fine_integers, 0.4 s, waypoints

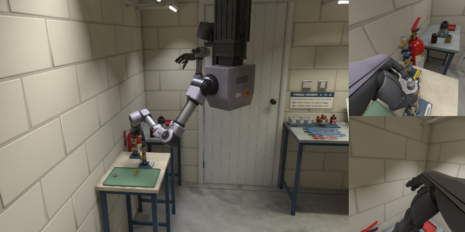R 579 -122 691, 45 50 -74, 89 -24 38, 96, tips 15 -12 123, 26 105 124, 5 106 125, -16 106 122, -40 102 103. L 492 344 228, -10 -42 -90, -99 5 9, 13, tips 14 -27 124, 22 -66 125, 5 -44 63, -12 -42 57, -28 -39 52. Base. Camera -1016 1383 912, 71 -64 -28, -67 -74 -2
57866,-12164,69053,-21511,-18772,-10978,9600,1501,-1204,12307,2592,10541,12444,500,10633,12533,-1610,10617,12175,-3972,10201,10319,49196,34439,22831,19105,-19723,3334,1302,1390,-2703,12374,2216,-6593,12524,500,-4416,6327,-1165,-4176,5671,-2758,-3943,5155,0,0,0

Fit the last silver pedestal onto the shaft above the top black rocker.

57962,-12114,69071,-21505,-18773,-10978,9600,1499,-1201,12307,2592,10539,12445,500,10631,12533,-1610,10615,12175,-3972,10200,10320,49692,34327,22836,13752,-23345,2072,0,1800,-4301,11975,2117,-5001,12018,500,-4420,6312,-1164,-4264,5580,-2735,-3952,5140,21,19,3
